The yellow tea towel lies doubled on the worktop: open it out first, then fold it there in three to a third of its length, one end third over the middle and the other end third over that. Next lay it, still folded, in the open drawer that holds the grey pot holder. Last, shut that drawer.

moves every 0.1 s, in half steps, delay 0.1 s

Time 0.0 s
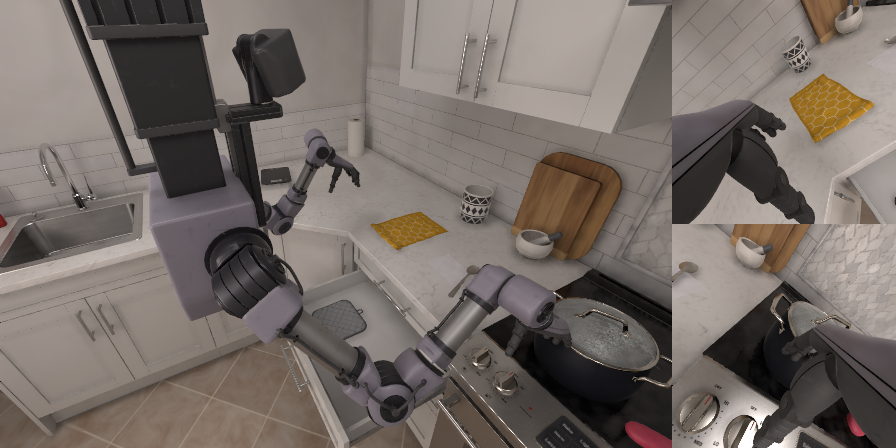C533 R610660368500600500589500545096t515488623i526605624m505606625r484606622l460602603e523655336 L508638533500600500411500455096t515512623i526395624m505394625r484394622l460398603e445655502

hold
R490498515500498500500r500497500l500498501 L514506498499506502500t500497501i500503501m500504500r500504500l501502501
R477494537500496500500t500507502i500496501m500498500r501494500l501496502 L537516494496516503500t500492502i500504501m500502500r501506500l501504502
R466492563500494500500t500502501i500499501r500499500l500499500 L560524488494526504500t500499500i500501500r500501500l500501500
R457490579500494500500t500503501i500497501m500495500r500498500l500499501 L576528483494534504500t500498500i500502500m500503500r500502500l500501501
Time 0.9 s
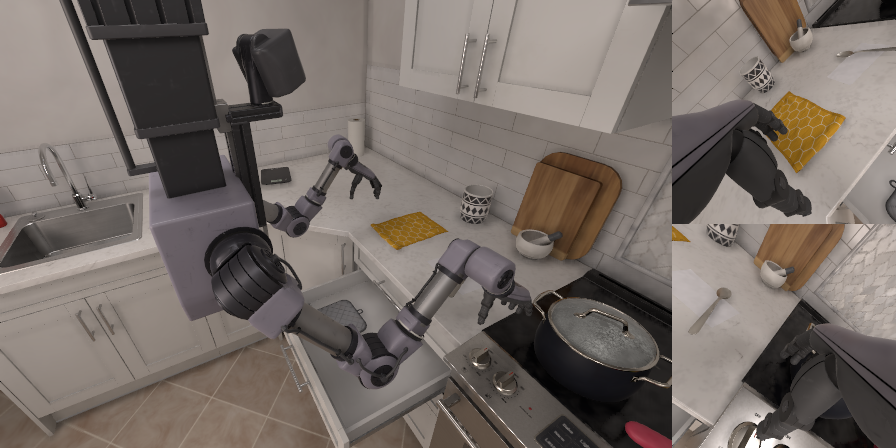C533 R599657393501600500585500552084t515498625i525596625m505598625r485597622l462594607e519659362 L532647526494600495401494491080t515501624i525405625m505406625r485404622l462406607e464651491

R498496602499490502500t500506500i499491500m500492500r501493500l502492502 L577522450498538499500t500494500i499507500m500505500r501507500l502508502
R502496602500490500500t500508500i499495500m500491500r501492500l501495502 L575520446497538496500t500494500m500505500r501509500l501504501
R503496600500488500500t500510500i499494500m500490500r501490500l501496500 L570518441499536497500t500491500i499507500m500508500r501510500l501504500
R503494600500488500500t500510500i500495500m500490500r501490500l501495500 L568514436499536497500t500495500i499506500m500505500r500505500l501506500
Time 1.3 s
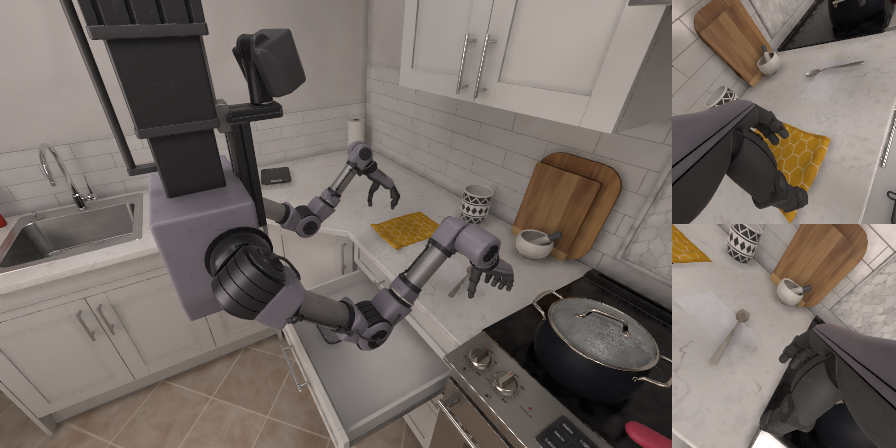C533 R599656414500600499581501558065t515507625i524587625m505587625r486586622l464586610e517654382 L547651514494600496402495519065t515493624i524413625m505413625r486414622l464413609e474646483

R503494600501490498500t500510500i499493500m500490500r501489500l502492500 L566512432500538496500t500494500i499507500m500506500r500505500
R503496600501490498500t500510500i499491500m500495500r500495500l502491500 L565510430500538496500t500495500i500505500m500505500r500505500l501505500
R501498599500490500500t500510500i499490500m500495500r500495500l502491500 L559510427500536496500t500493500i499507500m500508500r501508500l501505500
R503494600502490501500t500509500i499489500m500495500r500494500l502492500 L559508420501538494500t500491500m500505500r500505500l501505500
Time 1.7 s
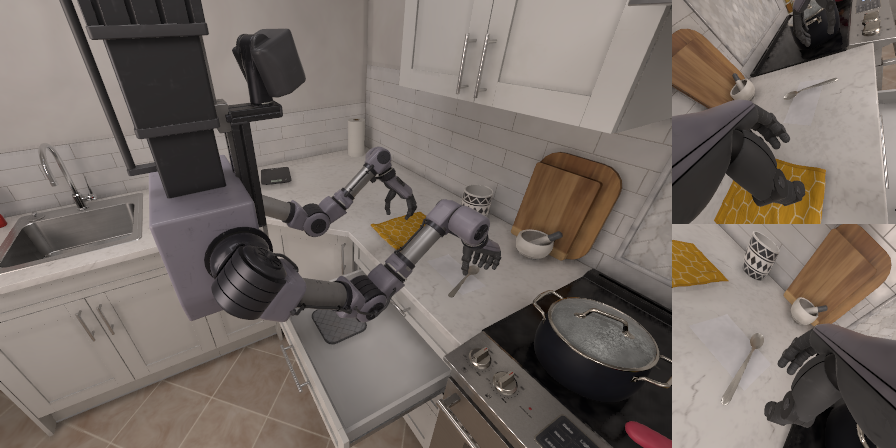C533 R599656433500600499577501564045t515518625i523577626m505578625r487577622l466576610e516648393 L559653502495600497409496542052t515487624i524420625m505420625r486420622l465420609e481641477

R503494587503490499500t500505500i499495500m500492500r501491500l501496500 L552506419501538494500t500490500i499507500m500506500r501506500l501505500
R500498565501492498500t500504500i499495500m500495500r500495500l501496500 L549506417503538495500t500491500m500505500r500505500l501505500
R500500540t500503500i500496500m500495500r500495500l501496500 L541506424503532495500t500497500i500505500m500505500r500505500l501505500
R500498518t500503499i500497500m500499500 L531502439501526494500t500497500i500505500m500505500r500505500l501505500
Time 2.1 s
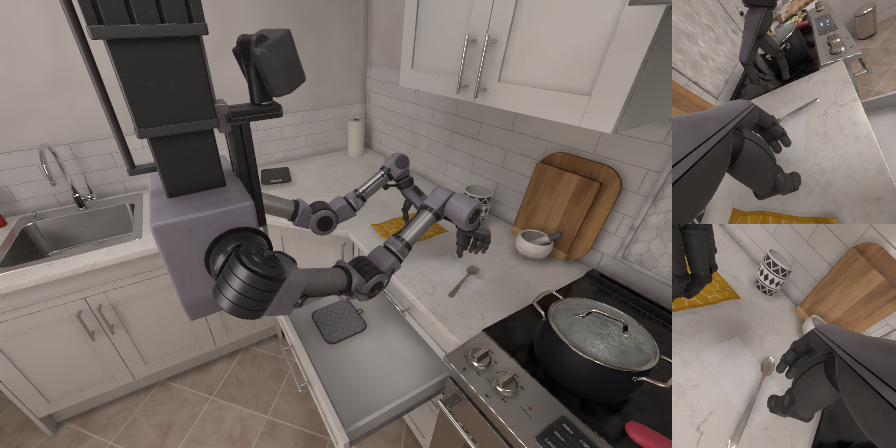C533 R600655449500600500573500568030t515525625i522569626m505570625r487569622l467569610e517639402 L570655485498600499424499565034t515476624i523427625m505427625r487428622l467427609e488634469

R501500503t501512497i499493498m500496499l500499500 L517500466500514496500t500497500i500505500m500505500r500505500l501505500
Rt500501500i500499500m500497500 Lt500495499i500503499m500501499
Rt500504499i500498499m500498499 Lt501484496i499508498m500504499
Rt499495501i500503500m500500501 Lt500499500i500501500m500501500
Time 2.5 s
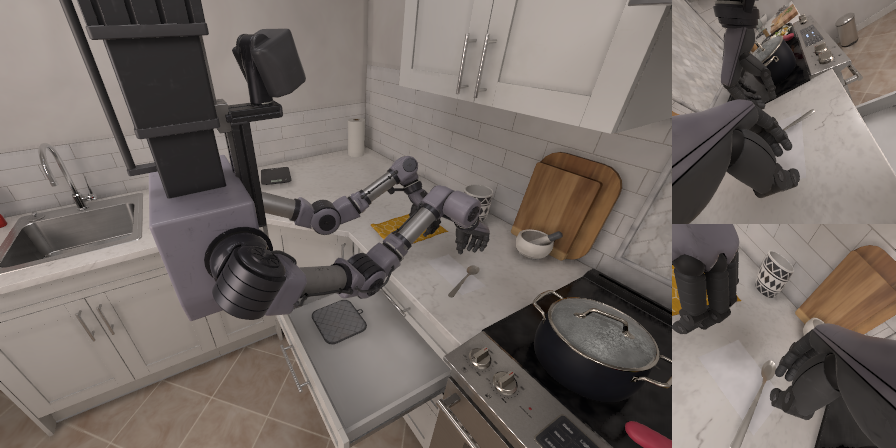C533 R600655450500600500573500568019t516531624i522564625m505566625r487567622l468568610e517638403 L573655478500600500430500571024t515471624i522433625m505432625r487433622l468433609e490631465

Ri500502501 Lt500495499i500503500m500503500
Ri500502501 Lt499507502i500497501m500499501 B500502499
Lm500500501 B499509497
B497518493
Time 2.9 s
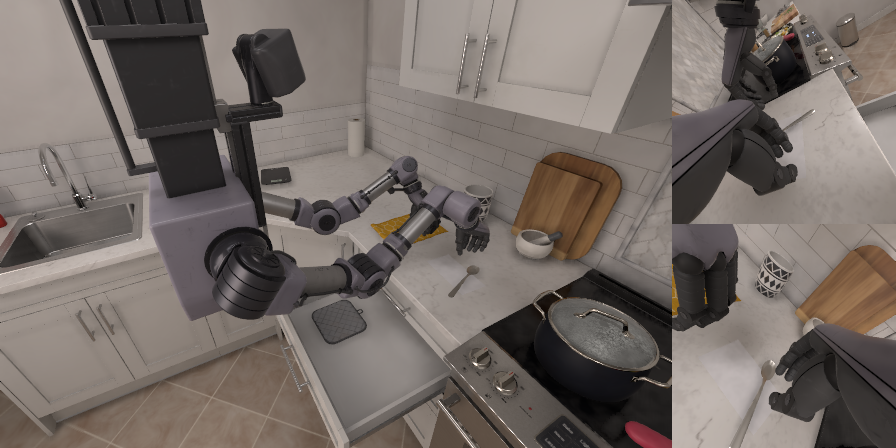C533 R600655450500600500573500568024t515528624i522566625m505567626r487567622l468568610e516638404 L573655479500600500430500571021t515470624i522434625m505433626r487433622l468433609e490631466

Lt500503500 B496528490
B495537487
Rm500500499 L499500502 B494545484
B493552481
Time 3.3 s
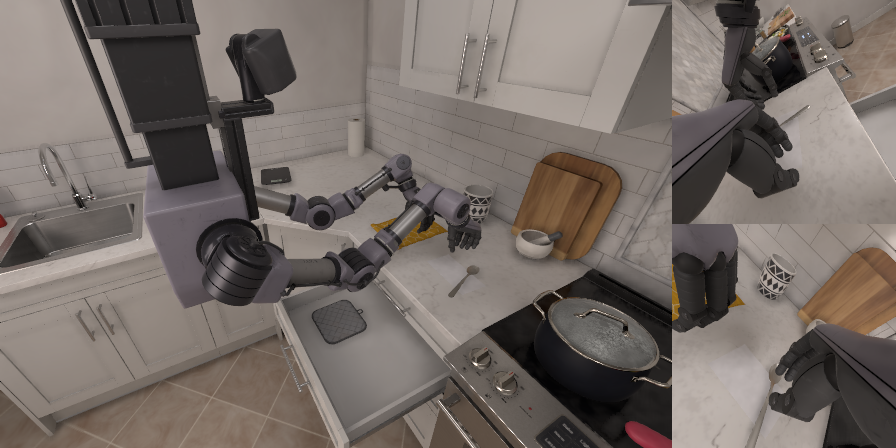C533 R595655455500600500575500566024t515528624i522566625m505567626r487567622l468568610e511638409 L569655485500600500432500573024t515473624i522434625m505434626r487433622l468433609e486631472

B493558478
B493563477
B492567476
B491571474
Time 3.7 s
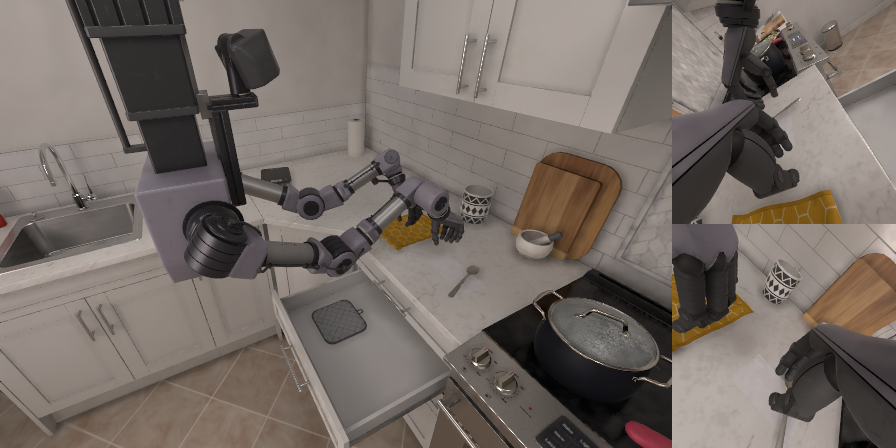C533 R585655466500600500579500561024t515528624i522566625m505567625r487567622l468568610e498638424 L561655496500600500437500578024t515473624i522434625m505434626r487433622l468433609e478631488

B491572473
B491572474
B492572474
B492570475
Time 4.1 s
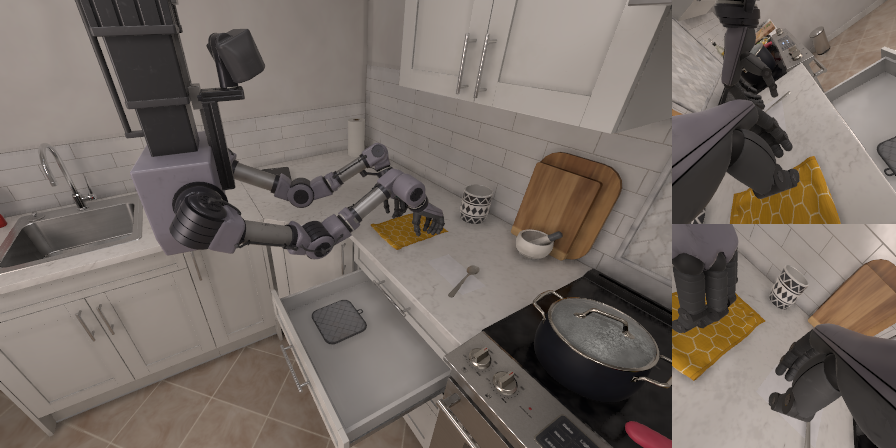C533 R573655479500600500584500555024t515528624i522566625m505567625r487567622l468568610e484638444 L551655512500600500443500582024t515473624i522434625m505434626r487433622l468433609e468631509

B492567475
B492562477
B493556479
B494549482
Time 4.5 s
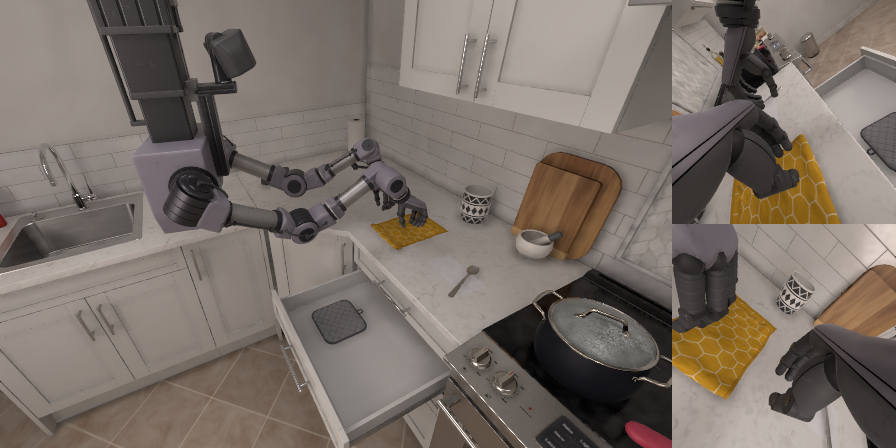C533 R563655492500600500587500549024t515528624i522566625m505567625r487567622l468568610e472638464 L544655526500600500449500586024t515473624i522434625m505434626r487433622l468433609e461631530

B495541485
B495533488
B496525491
B497515494
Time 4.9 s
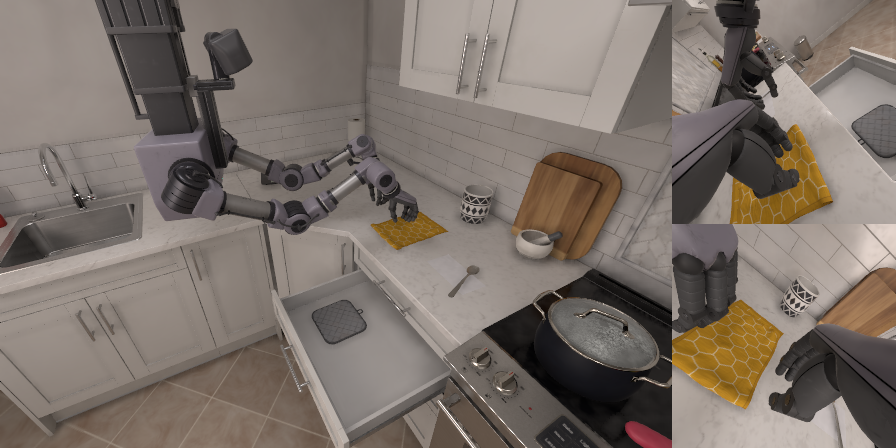C533 R557655501500600500589500545024t515528624i522566625m505567625r487567622l468568610e464638479 L540655536500600500453500588024t515473624i522434625m505434626r487433622l468433609e457631546

hold
hold
hold
hold
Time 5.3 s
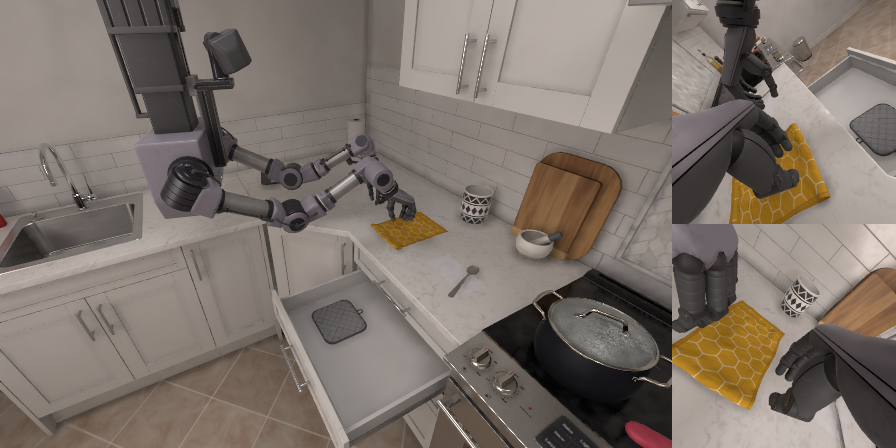C533 R557655501500600500590500544024t515528624i522566625m505567625r487567622l468568610e463638480 L540655536500600500453500588024t515473624i522434625m505434626r487433622l468433609e456631547

hold
hold
hold
R500504500 L500504500
R500518500e500518500 L500518500e500518500
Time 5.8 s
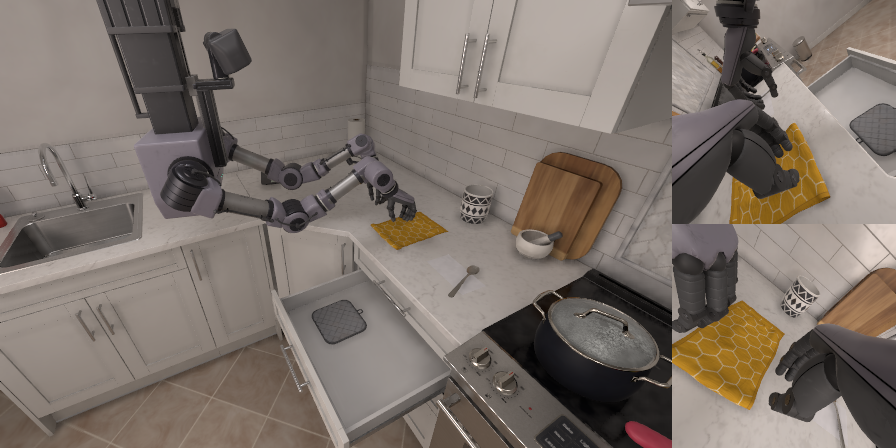C533 R557655501500600500590500544024t515528624i522566625m505567625r487567622l468568610e464638480 L540655536500600500453500588024t515473624i522434625m505434626r487433622l468433609e456631547

R500536500e500536500 L500536500e500536500
R498550499e500548500 L498550499e500548500
R500548500e498546499 L500548500e500546500
R500544500e500544500 L500544500e500544500
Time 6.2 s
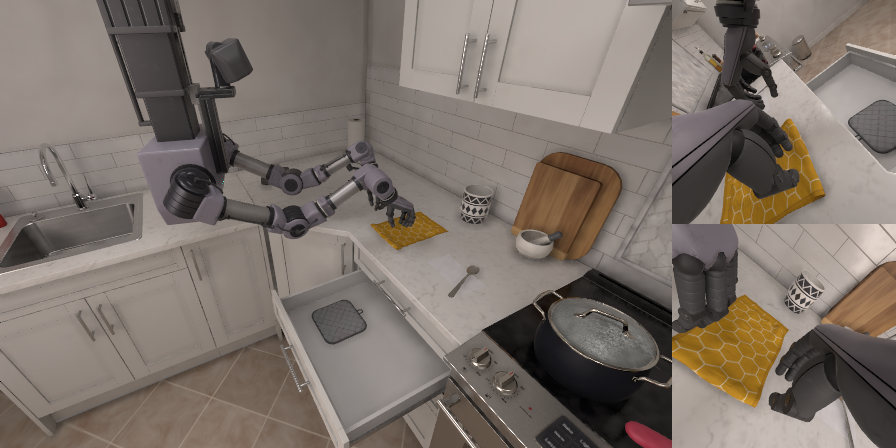C533 R557662501500600500590500544024t515528624i522566625m505567625r487567622l468568610e463644480 L539663536500600500453500588024t515473624i522434625m505434626r487433622l468433609e456637547

R500534500e502538501 L500532500e502538501
L500516500
hold
hold
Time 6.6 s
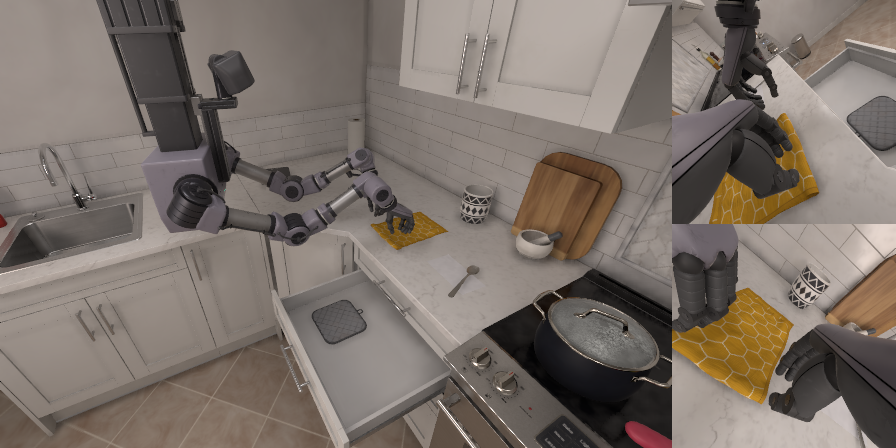C533 R557668501500600500590500544024t515528624i522566625m505567625r487567622l468568610e463652480 L539668536500600500453500588024t515473624i522434625m505434626r487433622l468433609e456645547

hold
hold
R505518503 L504518505
R512538508 L512536508
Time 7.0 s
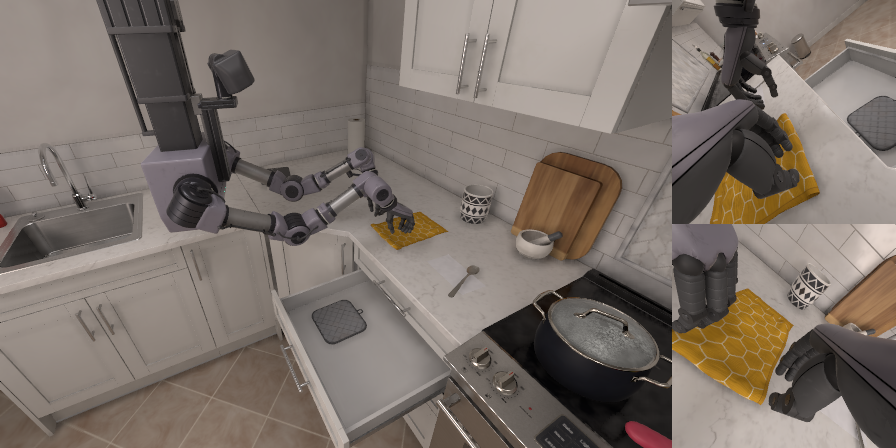C533 R557668501500600500590500544024t515528624i522566625m505567625r487567622l468568610e463652480 L540668536500600500453500588024t515473624i522434625m505434626r487433622l468433609e456644547

R514554512 L514552512
R516556513 L514554512
R513554509 L512552508
R507542504 L507542504
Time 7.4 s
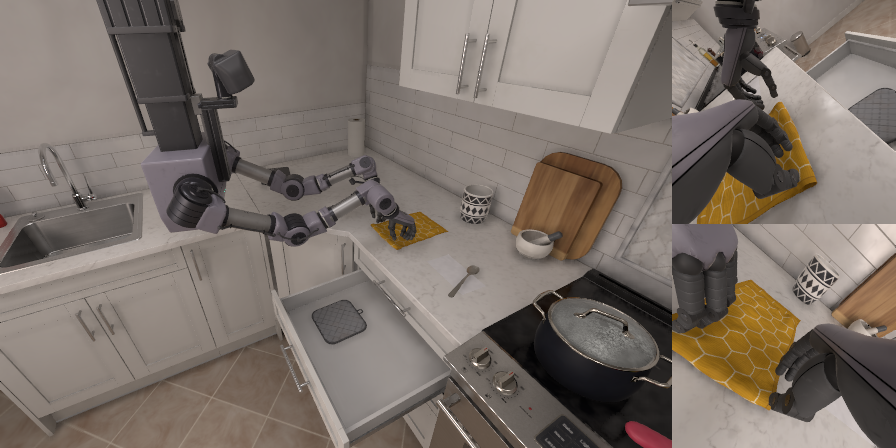C533 R561680504500600500590500544024t515528624i522566625m505567625r487567622l468568610e463652479 L543680538500600500453500588024t515473624i522434625m505434626r487433622l468433609e456644549

R502530501 L502532501
R500522500 L500522500
L500512500
R500504500 L500504500
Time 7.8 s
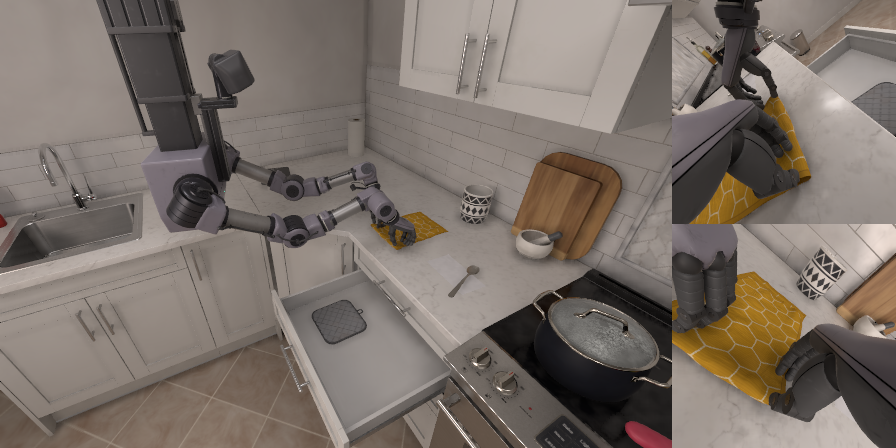C533 R561685504500600500590500544024t515528624i522566625m505567625r487567622l468568610e463654479 L543685539500600500453500588024t515473624i522434625m505434626r487433622l468433609e456645549

hold
R500500500
hold
R500502500502498501500 L500502500
R500504500 L500504500502500501500
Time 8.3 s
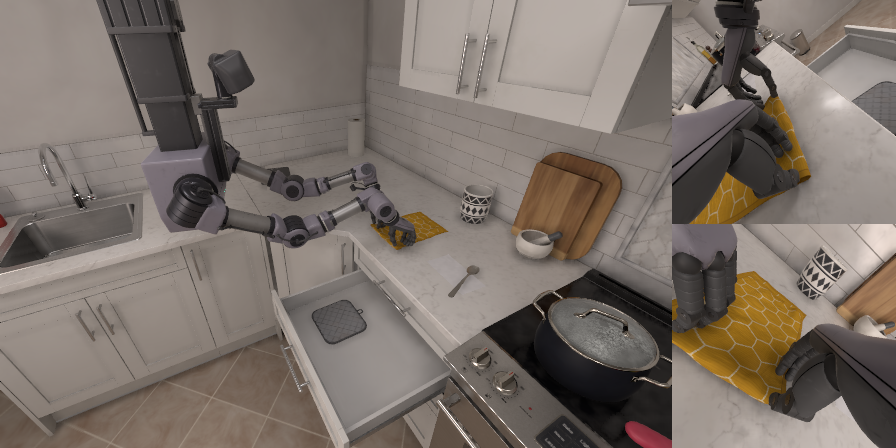C533 R561685504500600500590500545024t515528624i522566625m505567625r487567622l468568610e463654479 L543685539500600500453500588024t515473624i522434625m505434626r487433622l468433609e456645549

R500506500 L500506500
Rt500501500i500498500m500499500r500498500l501497500 L501504498t500499500i500501500m500503499r500502500l500502500
R502504501t500504500i500495500m500496500r500495500l501494500 L501504498t500496500i500504500m500506499r500505500l501505500
R504502502t500504500i500495500r500495500l501494500 L503504495
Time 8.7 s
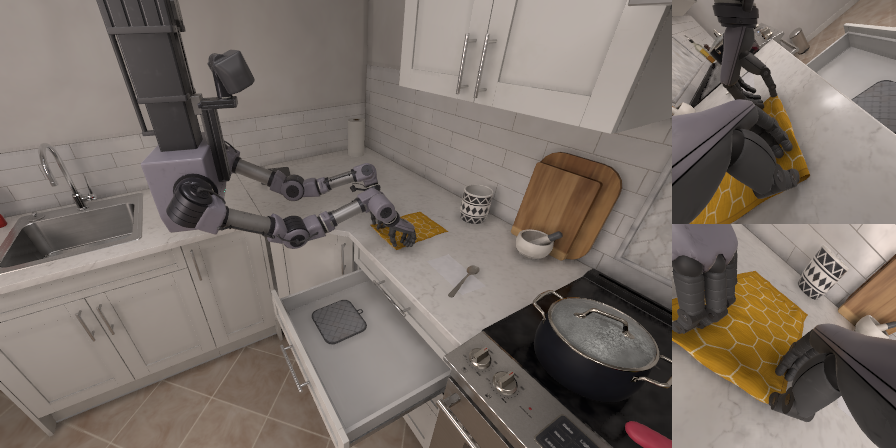C533 R561686504500600501589500545022t515528624i522565625m505566625r488565622l468566610e463654478 L543686539500600501453499588023t515473624i522434625m505435625r488434622l468434609e456645549

R505500503t500504500i499494500m500496500r500494500l501494500 L504504493t500496500i500505500m500504500r500505500l501505500
R505498503t500504500i499494500m500496500r500494500l501494500 L504504493t500497500i500505500m500504500r500505500l501505500
R505500503i499494499m500496500r501494500l501494500 L503504495t500497500i500505500m500504500r500505500l501505500
R505504503t500504500i499494499m500496500r501494500l501493500 L503504495t500496500i500505500m500504500r500505500l501505500
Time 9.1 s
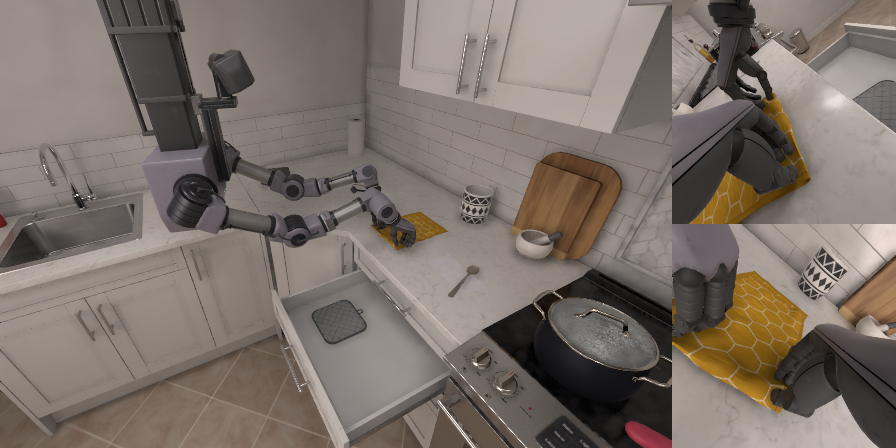C533 R562686504500600501589500545011t515533624i521557626m505561625r488558622l470558610e463653478 L544687537500600501453499588012t515468624i522440625m505442625r488441622l469441609e456644549

R505504503t500504500i500495500m500496500r501494500l501493499 L503506495t500496500i500505500m500504500r500505500l501505500
R505504503t500504500m500496500r501494500l501493499 L503506495t500496500i500505500m500504500r500505500l501505500
R502504501t500504500i500495500m500495500r501494499 L502506496t500496500i500505500m500504500r500505500l501505500
R500506500t500504500i500495499m500495500 Lt500495500i500505500m500504500r500506500l501505500
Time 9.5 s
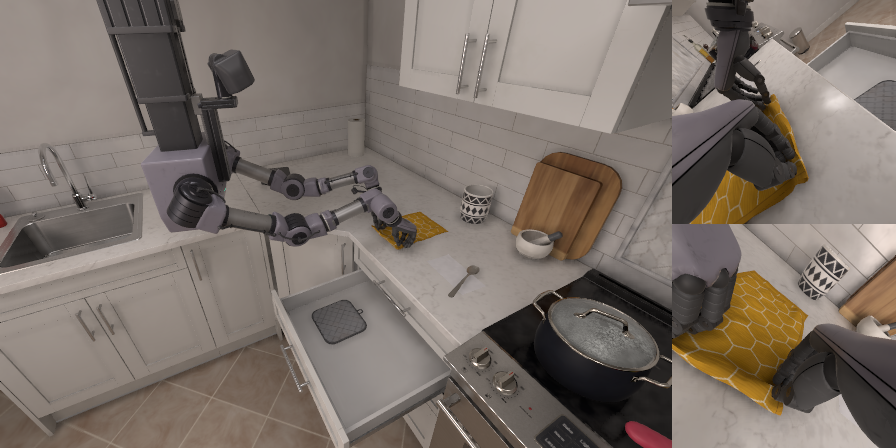C533 R563687505500600501589500545000t515538624i521551626m505555625r489549622l472549609e464651478 L544687536500600501453499588002t515464625i521447626m505447625r489448622l471448610e457643548

Rt500505500m500495500 Lt500494500i499506499m500505500r500505500
Rt500506500m500495500r500499500 Lt500494500m500505500
Rt500508499m500495500 Lt500493500
Rt501507498m500498499 Lt500492499l500501500
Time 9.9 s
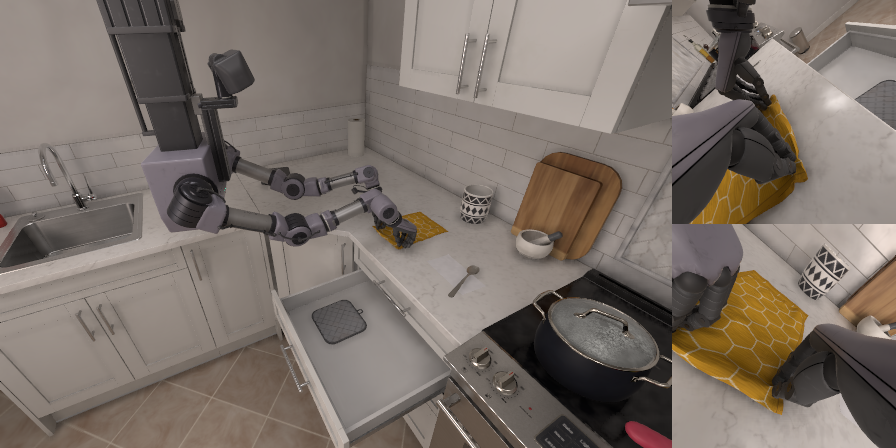C533 R563687505500600501589500545000t515539626i521549625m505551626r489547621l472548609e464651478 L545687536500600501453499588000t515461626i521451625m505451626r489453622l472451609e457643548

Rt502516494i499493497m500495497 Lt501492498i500503499m500503499
Rt503523491i499489495m500493496 Lt502484494i499508497m500505498
Rt503524490i499488495m500492496 Lt503478491i499512495m500506497
Lt503477490i499513494m500506496
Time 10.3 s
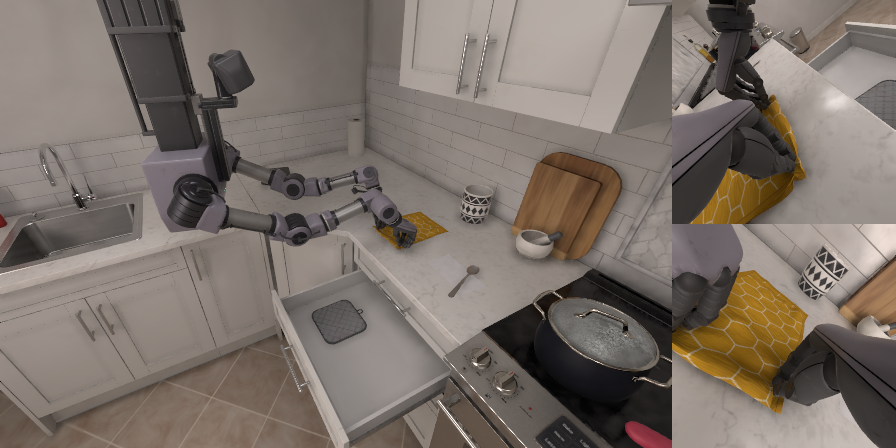C533 R563687505500600501589500545000t514541625i521548625m505551626r489547621l472548609e464651478 L545687536500600501453499588000t514458625i521451625m505453626r489453622l472452610e457643548

hold
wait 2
Lm500507497
R498494499 L498498499
R498476499 L498480499499500502500
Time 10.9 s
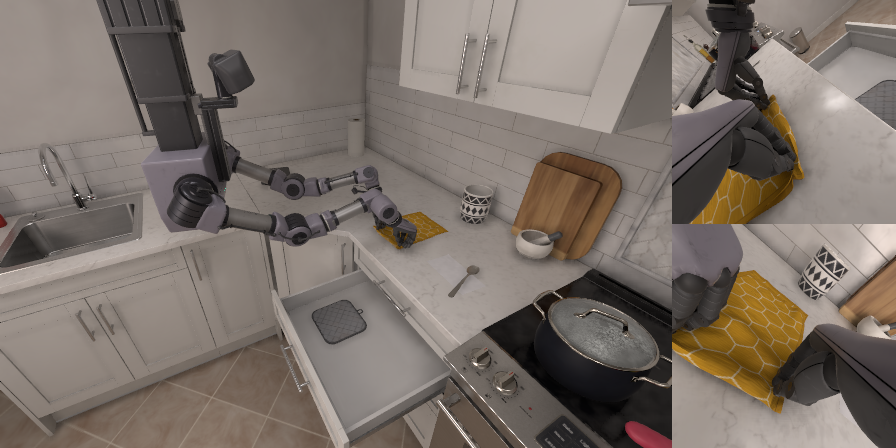C533 R563687505500600501589500545000t514541625i520548625m505551626r489547621l472548609e464651478 L545687536500600501453499588000t514457625i521450625m505452625r489453622l472452610e457643548

R499456502 L498458499
R501440503498500499500 L500438500
R500428500497498501500 L497428496i499514494
R499422497499494502500 L492422489498498499500
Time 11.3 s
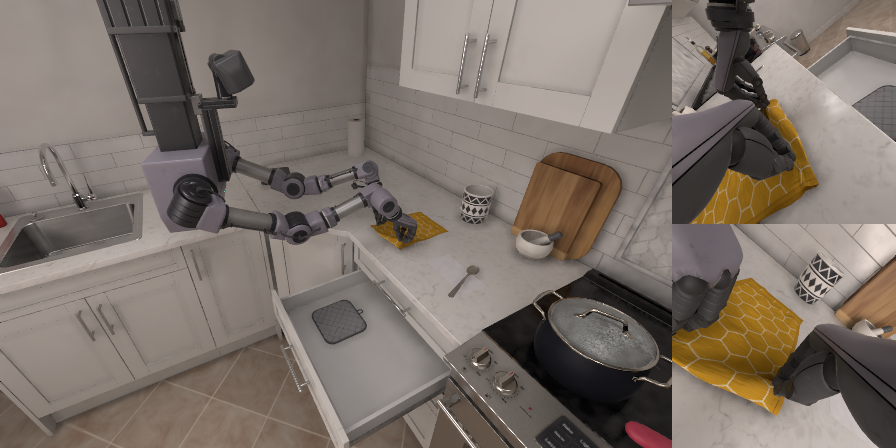C533 R563677505500600500589500545000t514542625i521548625m505552626r489547621l472548609e466648479 L544678536500600500453500588000t514456624i521450625m505452626r489453622l472452610e458641548

R500412496500488500500 L487414482498496499500t501500500i500499500m500498499r500496500l499496500
R501410494500486500500 L480410477499494502500
R499408493500484500500 L477408475499494502500
R499408493500484500500 L476408472497494501500t501493497i500505498m500501499
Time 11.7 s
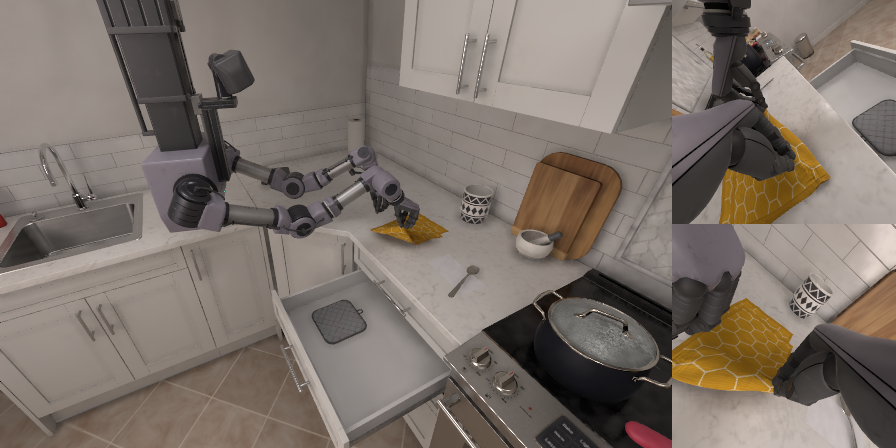C533 R563662504500600500586500551000t514542625i521548625m505552626r489547621l472548609e469642479 L541662533500600500451500587000t514458625i521448626m505450625r489450622l471449609e458640545

R499408493500480500500 L474410471491490504500t501496499i500503499m500501500
R498412495499478502500 L473414469480488508500t501496499i500503499
R496414494499476502500 L471416465472486511500t501497499
R494418495500476500500 L469420464468486511500i500502499m500500499
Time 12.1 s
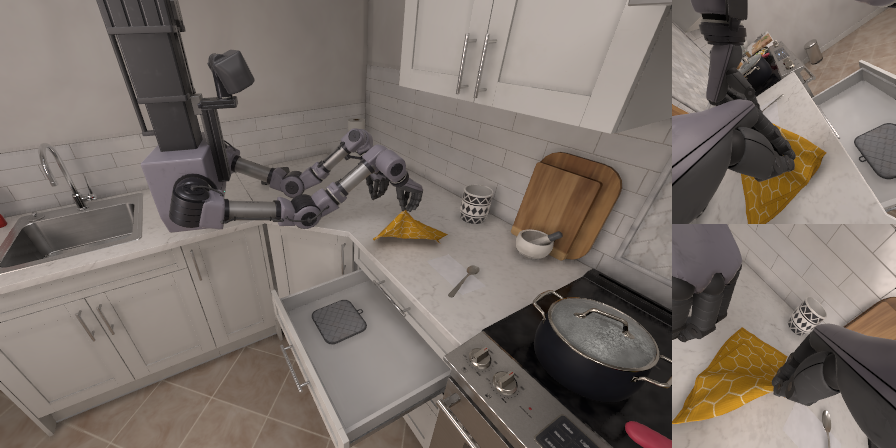C533 R562643503500600499578500563000t514542625i521548625m505552626r489547621l472548609e475631477 L536643526498600492445505583000t515457625i521448626m505450626r489449622l471448610e458637541

R494424495502474501500 L468424461469492509500t500498499
R491430495502474501500 L470432458470502505500t500497498
R491436495500472500500 L470440453472514502500t500496498i500503499m500501500
R488446496500470500500 L472448450474522498500
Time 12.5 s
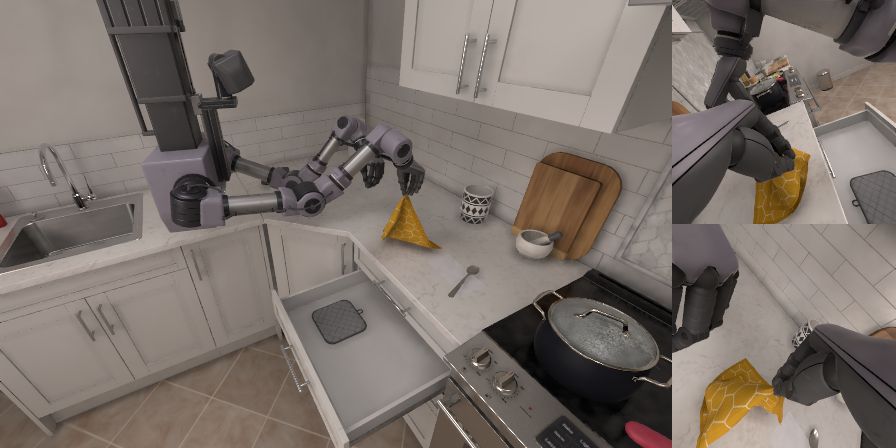C533 R561627502500600500565500576000t514542625i521548625m505552626r489547621l472548609e479618474 L529627517493596471440519578000t514457624i521448626m505450625r489449622l471448610e459637541

R487456498500474500500 L474456453478524495500
R490466497500480500500 L481468463482520495500
R494478499500486500500 L487480478488514496500
hold
